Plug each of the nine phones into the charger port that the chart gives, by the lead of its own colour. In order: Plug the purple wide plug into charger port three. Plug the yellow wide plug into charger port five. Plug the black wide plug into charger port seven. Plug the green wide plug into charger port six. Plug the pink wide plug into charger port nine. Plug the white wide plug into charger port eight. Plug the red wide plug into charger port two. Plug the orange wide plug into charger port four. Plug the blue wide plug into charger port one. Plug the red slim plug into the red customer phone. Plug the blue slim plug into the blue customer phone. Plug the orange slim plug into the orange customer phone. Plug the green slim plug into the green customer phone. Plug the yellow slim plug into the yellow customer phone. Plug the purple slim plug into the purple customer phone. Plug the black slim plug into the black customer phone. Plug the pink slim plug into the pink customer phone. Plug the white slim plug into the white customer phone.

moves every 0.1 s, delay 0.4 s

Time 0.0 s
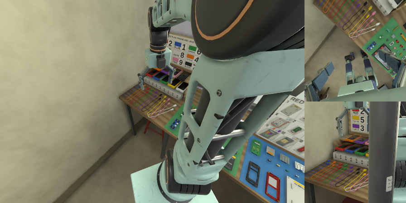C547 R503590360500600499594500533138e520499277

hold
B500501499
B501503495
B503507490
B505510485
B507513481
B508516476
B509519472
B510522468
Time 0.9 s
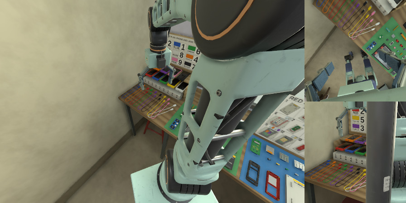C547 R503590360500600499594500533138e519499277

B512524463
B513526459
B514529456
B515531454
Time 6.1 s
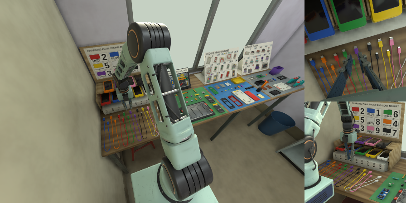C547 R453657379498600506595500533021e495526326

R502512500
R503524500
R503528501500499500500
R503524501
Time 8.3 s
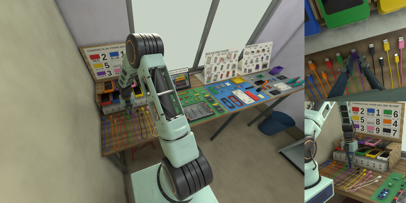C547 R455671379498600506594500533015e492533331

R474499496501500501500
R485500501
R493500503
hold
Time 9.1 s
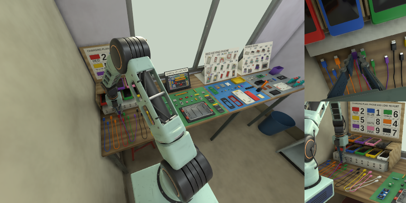C547 R435666375498600507594500533015e482534327

R499500506
R498501508
R498501508
R497500509501500500500e502505505
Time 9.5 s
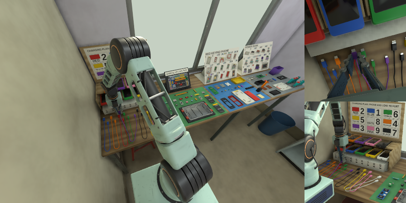C547 R435666375497600507594500533015e482534327

R497499509
R496500511502500501500
R496500514
R496500513
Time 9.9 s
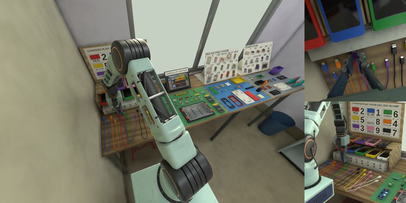C547 R434666378498600507594500533015e482536328

R498500508
R499500503502500501500
R501500498500500500500
R501500497
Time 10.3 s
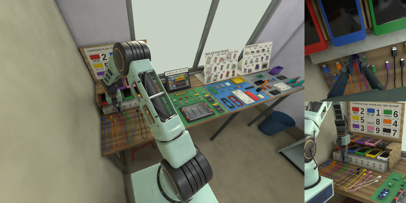C547 R433666381498600507594500533015e482538331

hold
hold
R500500500500500500500
hold
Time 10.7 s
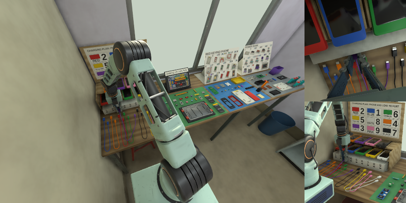C547 R433666380497600507594500533015e483538330

hold
hold
R500500499500500500510
R500500499500500500507
hold
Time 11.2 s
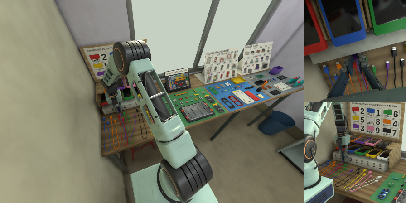C547 R433666380497600507594500533015e482538330

hold
R501495500
R501484499
R502476498
R503475499
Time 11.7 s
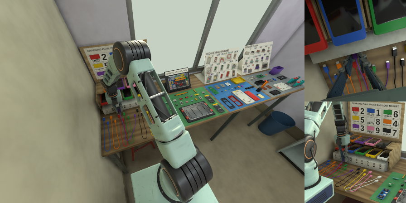C547 R433666380497600507594500533022e482537330

R509481501
R519490504
R530498507499500500500
R540503510
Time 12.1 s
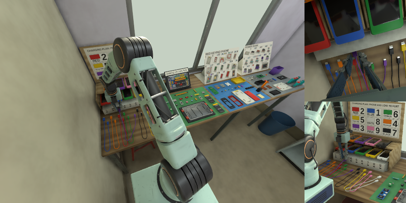C547 R434660379497600507594500533022e484534328

R546506511
R548507511
R548507511500499499500
R547507511
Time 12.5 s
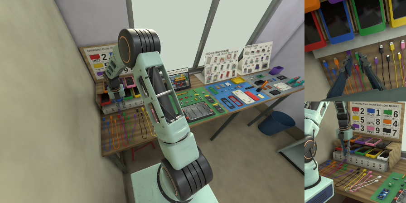C547 R442655381497600507594500533022e490529327

R542506509
R532505507
R521503505
R510501502
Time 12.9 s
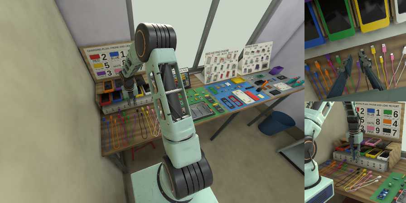C547 R462657386497600507594500534022e501527329

hold
R499500500
hold
hold
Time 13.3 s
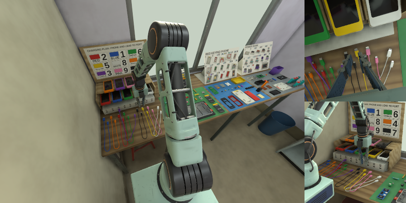C547 R476659389497600507594500534022e508527331

R501510498500499500500
R502520496
R502522495
R501518497
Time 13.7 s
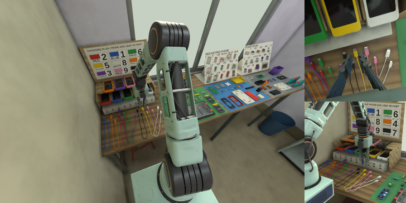C547 R477660389498600507594500534022e508527331

R501514498
R500511499
R500506500
hold
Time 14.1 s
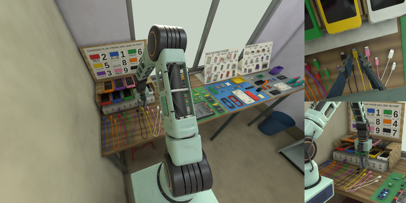C547 R478665388498600507594500535022e507530333

hold
R500500500500500500485
hold
hold
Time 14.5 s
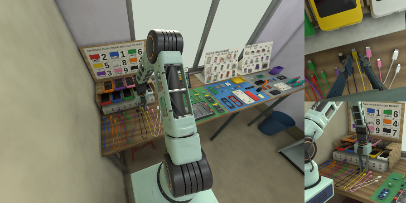C547 R478671387498600507594500535022e506532335

hold
hold
hold
hold
